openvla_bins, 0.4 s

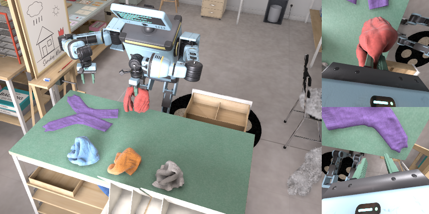R -454 -162 1881, -4 77 63, -99 4 -10, 49. L -139 -80 1744, -3 79 62, 34 -57 75, 10. Base. Camera 2019, 4 -78 -63

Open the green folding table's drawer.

128 128 128 128 128 128 113 128 128 128 128 128 128 13 142 127 128
